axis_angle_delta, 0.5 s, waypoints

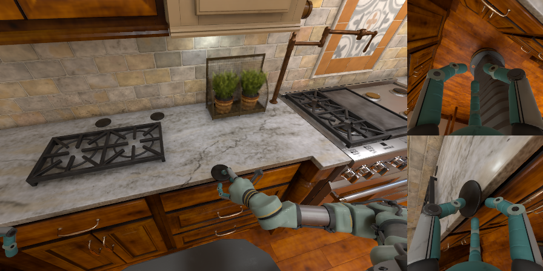R 465 -205 2, 85 18 -50, -49 -11 -87, 43, tips 0 -29 147, 26 15 147, -26 15 147. L 297 386 139, 1 0 -100, 86 -50 0, 36, tips 0 26 147, 22 -13 146, -22 -13 146. Base. Head -14 41. Camera 105 -20 587, 73 -19 -66, -25 -97 0

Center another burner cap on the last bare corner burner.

right position: 0.9 0.2 0.0; gripper: 2.2; thumb: 0.0 1.2 0.0; index: -0.9 -0.6 0.0; middle: 1.0 -0.6 0.0
left position: 0.0 0.0 0.0; rotation: -0.96 -0.26 -0.09 0.1; gripper: 3.6; thumb: 0.0 0.0 0.0; index: 0.0 0.0 0.0; middle: 0.0 0.0 0.0
base: 0.0 0.0 0.0
